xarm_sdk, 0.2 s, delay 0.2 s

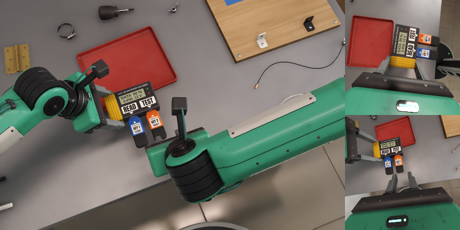R 347 237 960, 44 29 -85, 54 -84 0, 30. L 399 376 904, 27 -42 -87, -84 -54 0, 65. Camera 128 186 1740, 32 7 -94, 22 -98 1
right.set_servo_cartesian([346.9, 236.5, 959.5, -179.7, -31.5, 32.7])
right.set_gripper_position(232)
left.set_servo_cartesian([399.5, 375.7, 904.5, 180.0, -29.9, -57.4])
left.set_gripper_position(501)

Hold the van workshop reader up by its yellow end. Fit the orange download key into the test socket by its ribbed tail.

right.set_servo_cartesian([342.6, 216.7, 979.6, -179.7, -31.4, 32.7])
left.set_servo_cartesian([399.3, 375.3, 905.3, 179.9, -30.1, -57.4])
left.set_gripper_position(423)
